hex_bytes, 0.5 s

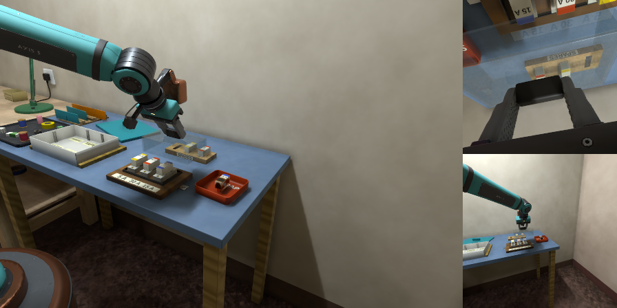R -155 277 752, 27 82 51, -89 0 46, 49. Camera 1203, 2 41 91, 100 -5 0

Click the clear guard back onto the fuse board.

A679BF88E800800800A44
